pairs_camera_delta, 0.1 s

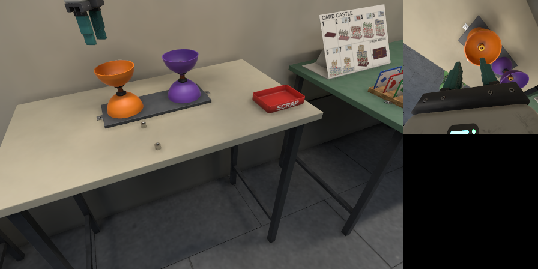R -296 -271 686, 5 79 61, 23 -60 77, 42. Base. Camera 461, -5 -79 -61

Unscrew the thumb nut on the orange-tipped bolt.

position x=+0 y=-16 z=+21 rotation rx=+0.7 ry=+3.8 rz=+3.2 | base forward=+0 left=+0 turn_left=+0.0
